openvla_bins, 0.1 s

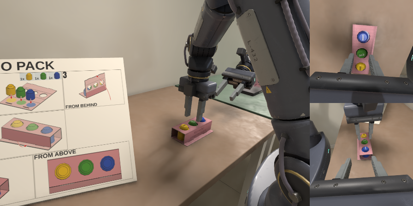R 255 -31 742, -65 67 -35, -67 -30 67, 50. L 127 40 673, -4 93 37, 67 30 -68, 37. Base. Camera 356, 4 -93 -38

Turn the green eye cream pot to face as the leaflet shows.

128 128 128 128 128 128 115 128 131 129 128 128 128 85 128 128 128
